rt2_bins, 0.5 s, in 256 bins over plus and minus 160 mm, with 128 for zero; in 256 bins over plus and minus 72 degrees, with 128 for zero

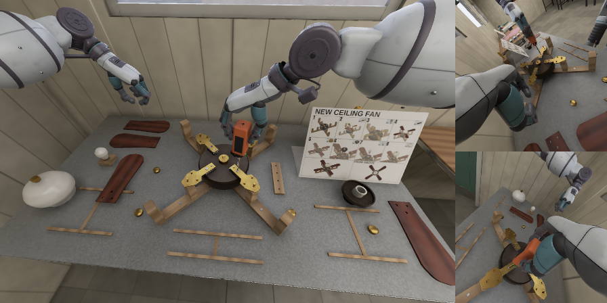R 573 31 299, 1 1 -100, 10 100 1, 35, tips 32 28 153, 32 86 155, 8 82 154. L 705 440 277, 1 -1 -100, 2 100 -1, 6, tips 24 -39 133, 26 -78 136, 9 -54 93. Base. Camera 217 13 620, 66 11 -75, 16 -99 0

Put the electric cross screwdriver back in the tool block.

0 141 109 167 128 128 125 212 124 126 129 128 128 128 129 130 129 128 128 128 128 128 128 242 128 128 128 128 128 128 128 128 128 128 128 128
